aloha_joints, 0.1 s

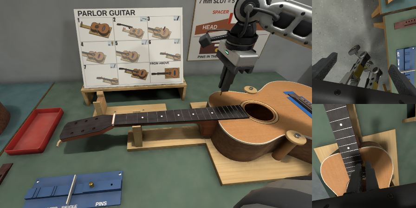R joints 87 87 -72 113 -85 104 -39, 343 -415 1019, 0 -1 -100, 91 -42 1, 8. L joints 148 90 -126 135 -74 105 -92, 269 328 1033, 0 -1 -100, 65 -76 0, 110. Torso joints 400. Base. Head -30 41. Camera 113 -42 1281, 65 -38 -66, -50 -87 0
[2.583, 1.573, -2.200, 2.362, -1.288, 1.834, -1.610, 1.00, 1.512, 1.526, -1.256, 1.971, -1.481, 1.810, -0.687, 0.08, 0.400, 0.000, 0.000, 0.000, -0.524, 0.716]

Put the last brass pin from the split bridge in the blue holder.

[2.583, 1.573, -2.200, 2.361, -1.289, 1.834, -1.610, 1.00, 1.504, 1.431, -1.230, 2.112, -1.436, 1.812, -0.445, 0.00, 0.400, 0.000, 0.000, 0.000, -0.524, 0.716]
